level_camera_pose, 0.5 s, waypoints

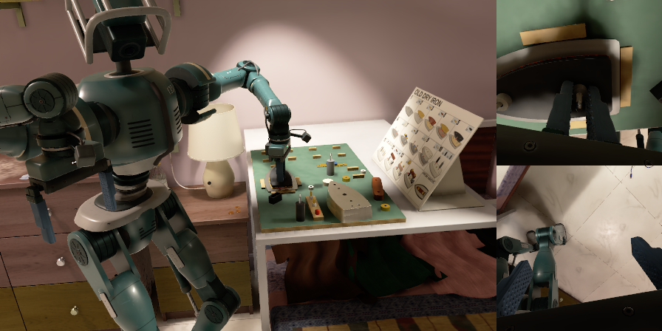R -302 328 616, 0 100 0, -56 0 -83, 110. L 72 554 1249, 0 100 0, -30 0 -95, 16. Base. Camera 603, -2 38 93, 100 6 0
R424582404500600500444500417110 L518638562500600500470500405016 B500500500

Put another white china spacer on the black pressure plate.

L518637562500600500470500405031
